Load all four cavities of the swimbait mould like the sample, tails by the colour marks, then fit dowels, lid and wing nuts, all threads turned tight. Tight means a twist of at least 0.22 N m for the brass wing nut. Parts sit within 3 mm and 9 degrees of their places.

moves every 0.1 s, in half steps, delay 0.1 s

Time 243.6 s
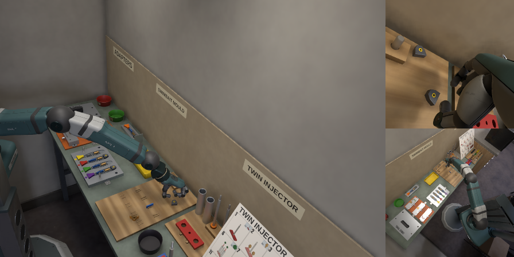C535 R508754481501599487599501516018t517524606i517571608m506543575e399664480

R500500500
R500500500500500500500
hold
R500504500
R500522502498498498500
R503542503496494499500
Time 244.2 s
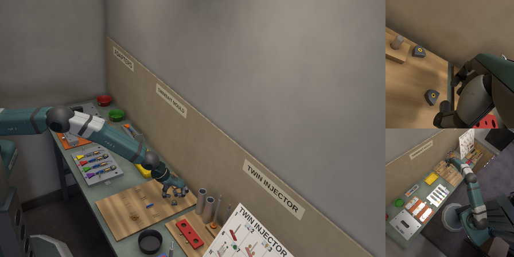C535 R508755480502599487599500516018t517524606i517571608m506543575e400665480

R503546503
R503540503
R500522502
hold
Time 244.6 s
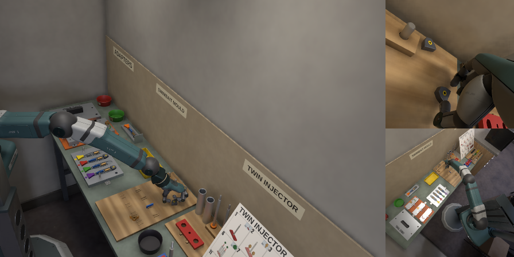C535 R509764481502599486598501518018t517524606i517571608m506543575e401671480

hold
Rt501505500i501495500
hold
Ri500495500
Ri500495500
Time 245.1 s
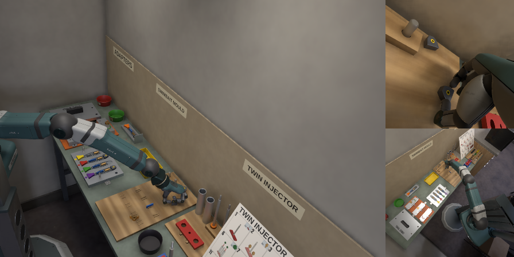C535 R509764481502599486598500518012t518528606i518567608m506543575e401671480

Rt500501500i500495500
Rt499498500i500499500
Rt499500499i500498498m500500498
Rt500503498i501496497m500500497
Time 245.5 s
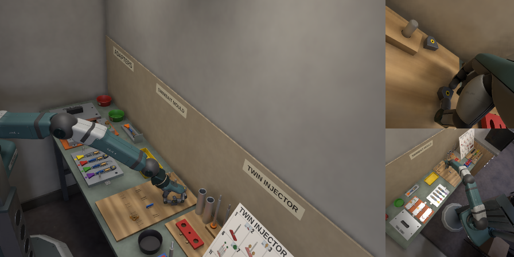C535 R509764481502599486598500518011t518527607i517564608m506543574e401671480

Rm500500497
Rt501505498i501494498m500500497
R500500500m500500497
Rm500500497
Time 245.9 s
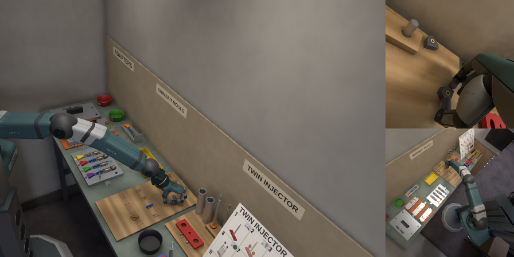C535 R509764481502599486598500518011t518528606i518565608m506543571e401671480

Rt500504498m500500497
R500502500502502500500
R500502498508512500500m500500497
R500502498517522503500
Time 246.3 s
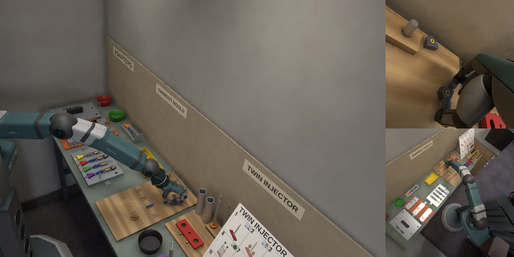C535 R509764481502599486598500518011t518528606i518565608m506543567e401671480

R499502496523534503500m500500497
R497502495529540502500
R495502495532544497500
R495504495534546495500m500501499
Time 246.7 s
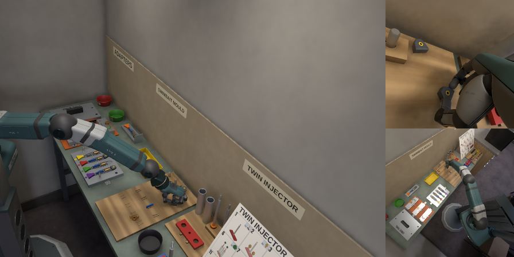C535 R508764481500600502600500496011t518528606i518565608m506543564e401671479

R497504497533544493500
R497504497531540491500
R495504497527532490500
R495502497521524491500
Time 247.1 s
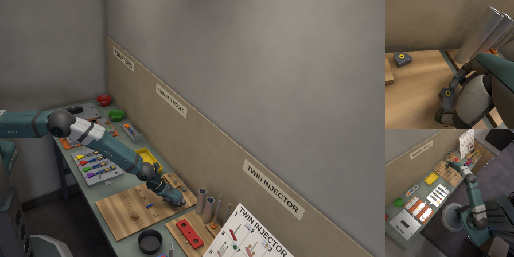C535 R508764481509597524594500465011t518529606i518564608m506544563e400667478

R498502498511514496500
hold
R500502500
hold
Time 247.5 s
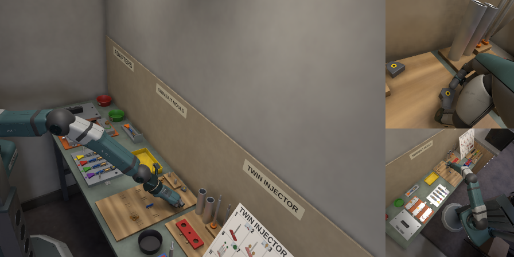C535 R508764481516593532589500454011t518529606i518564608m506544563e400665477

Rt500502499i501495498
Rt500501500i500498500
Rt500499500i500501500
Rt499496500i499503500
Rt499495500i499505500
hold
Ri500503500m500499504
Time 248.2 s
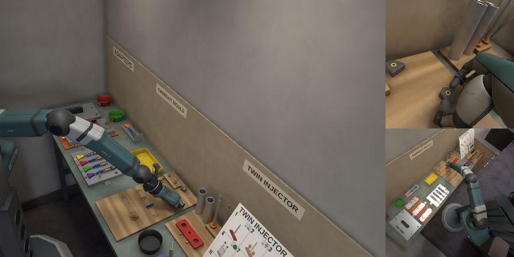C535 R508764481516594532589500454017t517525606i517568608m506544563e400666477

Rm500500506
R500498500m500500506
R500490500m500500506
R497480505498498500500t500501500i500499500m500500506
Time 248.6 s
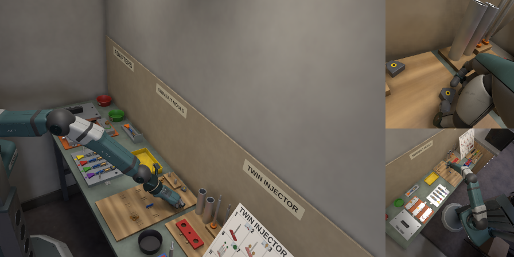C535 R508764481516594532589500454018t517524606i517570608m506544569e400666477

R487474523490486500500
R472472549482470502500
R455472575470454502500
R443474596464442504500
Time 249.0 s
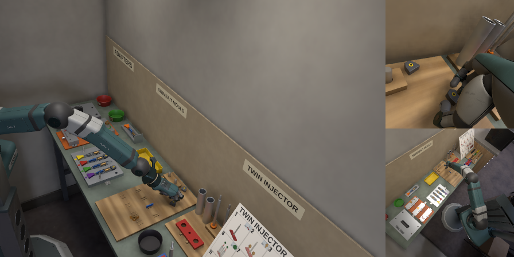C535 R502758490510597522596496473017t517524606i517569608m506544574e397656482

R439478607464440502500
R438482613469444500500
R437486616475448499500
R439486615477452499500
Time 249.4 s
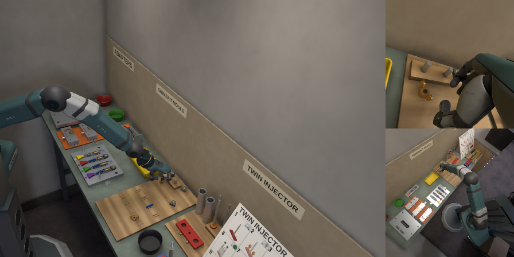C535 R489754512505600501599495515017t517524606i517569608m506544574e392646492

R439488615479454498500
R439490615481456498500
R438490613483456497500
R443488606483460497500
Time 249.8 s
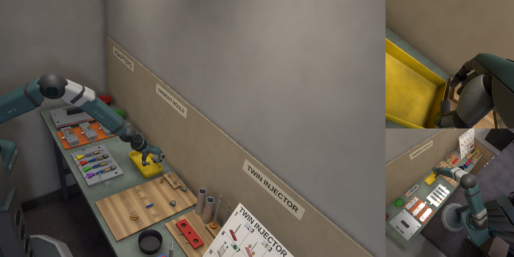C535 R478752532508599490590497544017t517524606i517569608m506544574e388642501

R453492588487466499500
R465494565491474498500
R479498537496486499500
hold
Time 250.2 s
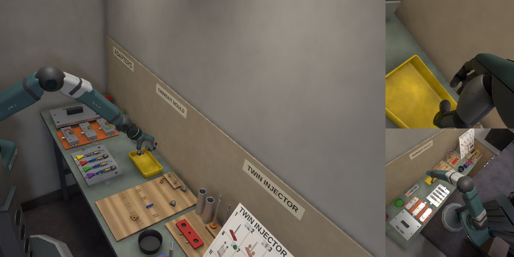C535 R470750548513598484578500563017t517524606i517569608m506544574e383639509

hold
hold
R500500502500500500500 B500500504
B500500515
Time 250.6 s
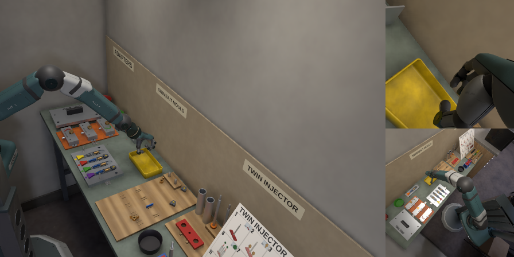C535 R469750549513598484577500563017t517524606i517569608m506544574e383639509

B500500531
R498500500 B500500546
R496500501 B500500559
B500500567
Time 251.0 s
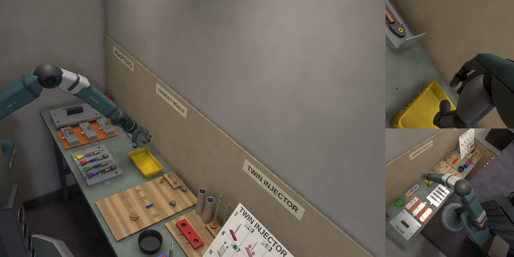C535 R460750563515598485571500571017t517524606i517569608m506544574e379639514

B500500572
R500498500 B500500571
B500500567
B500500559
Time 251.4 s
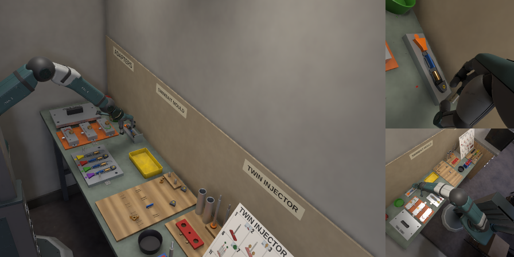C535 R437750590517598489554500584017t517524606i517569608m506544574e368639525

B500500548
R500500500 B500500532
R502500500 B500500516
R504500499 B498500504
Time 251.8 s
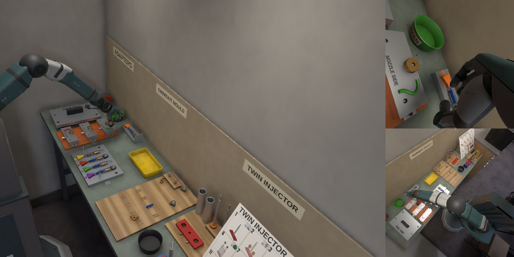C535 R420750604519598491543500590017t517524606i517569608m506544574e358639532

B492500499
B484500499
R500500498 B476500500
B469500500
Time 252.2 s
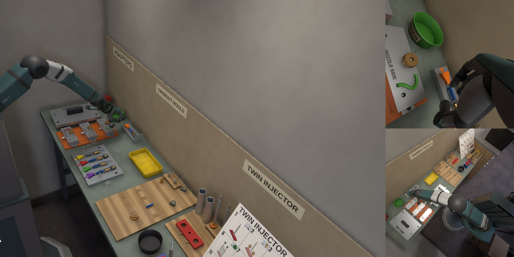C535 R423750601519598491543500590017t517524606i517569608m506544574e360639529

B462500500
B456500501
B450500501
B444500501
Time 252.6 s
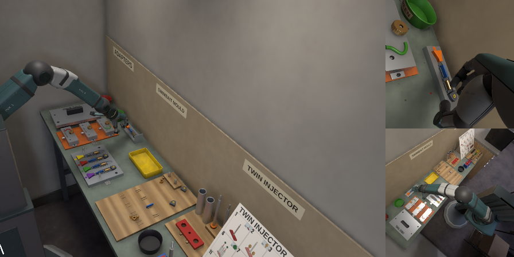C535 R434750585519598491543500590017t517524606i517569608m506544574e372639512

B439500501
B435500501
B432500501
B429500501
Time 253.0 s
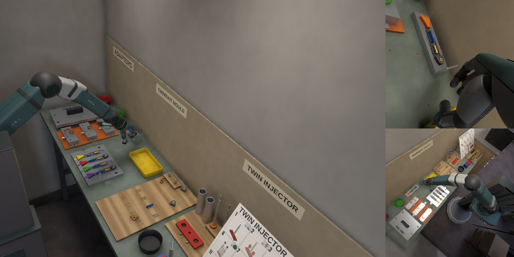C535 R450750563519598491543500590017t517524606i517569608m506544574e388639491

B427500501
B426500501
B426500501
B427500501
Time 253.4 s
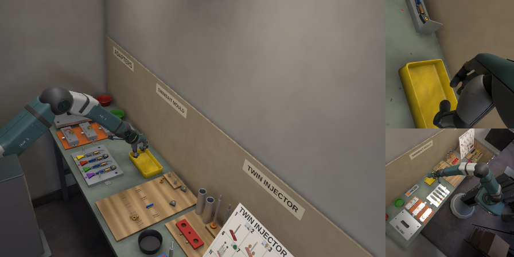C535 R466750541519598491543500590017t517524606i517569608m506544574e401639472

B428500501
B430500501
B433500501
B437500501
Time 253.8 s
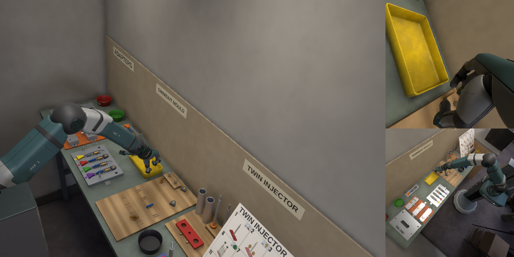C535 R483750517519598491543500590017t517524606i517569608m506544574e419639447

B441500501
B447500501
B452500501
B458500501
